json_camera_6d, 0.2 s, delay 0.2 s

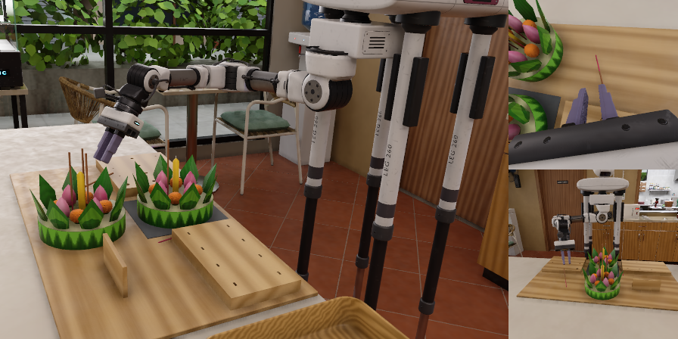R -375 -32 1255, -42 89 -16, -77 -25 58, 20. Base. Camera 517, 6 -94 -34
{"arm": {"position": [-0.375, -0.032, 1.255], "rotation": [-0.479, -0.369, -0.797, -0.773, -0.254, 0.582], "gripper": 0.020}, "base": [0.000, 0.000, 0.000]}

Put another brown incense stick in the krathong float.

{"arm": {"position": [-0.388, -0.016, 1.269], "rotation": [-0.470, -0.387, -0.793, -0.771, -0.257, 0.582], "gripper": 0.020}, "base": [0.000, 0.000, 0.000]}
